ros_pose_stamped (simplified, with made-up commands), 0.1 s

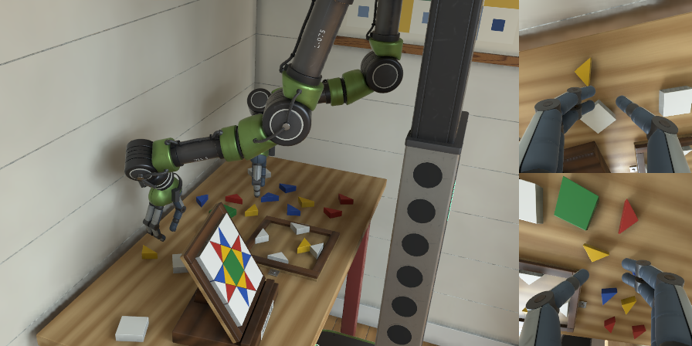R 346 -31 80, -1 0 -100, 31 -95 0, 46, tips 0 -32 145, 12 31 147, -12 31 147. L 474 268 71, 5 -2 -100, -29 -96 0, 29, tips 0 24 145, 12 -23 147, -12 -22 147. Base. Camera -176 1320 846, 32 -84 -45, -93 -37 3
right_pose: {position: {x: 0.3455, y: -0.0306, z: 0.0799}, orientation: {x: 0.987, y: 0.159, z: -0.004, w: 0.001}}
right_gripper: {position: 0.0461}
right_thumb: {thumb_x: 0.0000, thumb_y: -0.0323, thumb_z: 0.1453}
right_index: {index_x: 0.0115, index_y: 0.0310, index_z: 0.1468}
right_middle: {middle_x: -0.0115, middle_y: 0.0309, middle_z: 0.1469}
left_pose: {position: {x: 0.4736, y: 0.2680, z: 0.0714}, orientation: {x: 0.989, y: -0.147, z: 0.027, w: 0.007}}
left_gripper: {position: 0.0288}
left_thumb: {thumb_x: 0.0000, thumb_y: 0.0235, thumb_z: 0.1450}
left_index: {index_x: 0.0115, index_y: -0.0225, index_z: 0.1466}
left_middle: {middle_x: -0.0115, middle_y: -0.0223, middle_z: 0.1466}
base: {forward: 0.0000, left: 0.0000, turn_left: 0.000}

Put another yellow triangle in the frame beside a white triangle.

right_pose: {position: {x: 0.3465, y: -0.0117, z: 0.0583}, orientation: {x: 0.987, y: 0.159, z: -0.003, w: -0.001}}
right_gripper: {position: 0.0463}
right_index: {index_x: 0.0115, index_y: 0.0311, index_z: 0.1467}
right_middle: {middle_x: -0.0115, middle_y: 0.0310, middle_z: 0.1468}
left_pose: {position: {x: 0.5082, y: 0.2949, z: 0.0593}, orientation: {x: 0.986, y: -0.165, z: 0.031, w: 0.003}}
left_gripper: {position: 0.0286}
left_thumb: {thumb_x: 0.0000, thumb_y: 0.0227, thumb_z: 0.1450}
left_index: {index_x: 0.0115, index_y: -0.0226, index_z: 0.1465}
left_middle: {middle_x: -0.0115, middle_y: -0.0224, middle_z: 0.1466}
